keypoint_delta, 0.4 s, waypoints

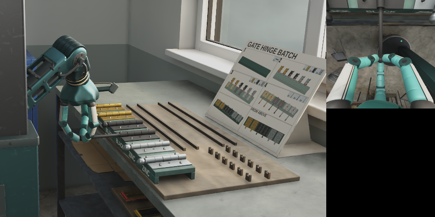R -193 420 1234, 4 100 2, -11 3 -99, 9, tips 0 -13 151, 11 6 151, -11 6 151. Base. Camera 476, 1 26 96, 100 -5 0

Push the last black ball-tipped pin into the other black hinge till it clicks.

R540500520501500504499500496t500520488i476484481m524485483 B500500499
